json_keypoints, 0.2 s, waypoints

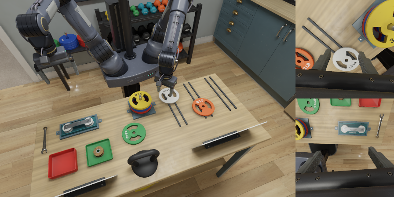R 321 -420 393, 0 0 -100, 0 -100 0, 110. L 421 32 163, 0 0 -100, -84 -54 0, 65. Base. Camera 959 -308 874, -58 25 -77, 43 90 -3
{"right": {"points": [321.2, -420.2, 512.9, 321.0, -355.1, 393.0, 320.9, -485.1, 392.9]}, "left": {"points": [421.9, 31.8, 282.9, 385.6, 9.2, 163.0, 457.2, 54.7, 162.7]}, "base": [0.0, 0.0, 0.000]}

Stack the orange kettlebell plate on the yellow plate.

{"right": {"points": [321.0, -419.7, 513.1, 320.8, -354.8, 393.1, 320.8, -484.8, 393.2]}, "left": {"points": [443.1, 75.9, 272.3, 410.9, 47.7, 152.4, 474.0, 104.4, 152.1]}, "base": [-0.1, 0.1, 0.000]}
